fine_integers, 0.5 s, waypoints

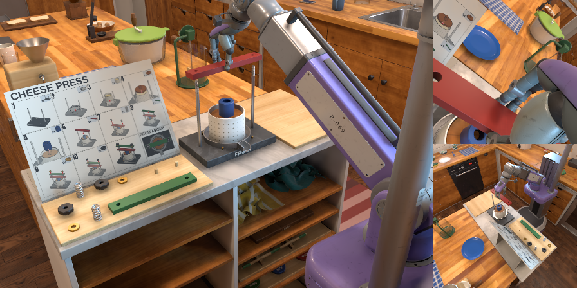R 624 120 282, -1 0 -100, 100 7 -1, 31, tips 14 21 122, 24 66 123, 6 68 122, -8 28 65, -17 31 57. Camera -383 698 698, 76 -42 -50, -50 -87 -3
62360,11964,28190,-21385,-22850,88,3050,1396,2138,12182,2430,6605,12336,642,6770,12217,-802,2819,6548,-1652,3054,5674

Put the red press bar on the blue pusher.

64240,10567,26429,-21460,-22861,112,1580,1897,4437,11482,2216,5255,12046,545,5914,11869,-802,2919,6248,-1617,3040,5810
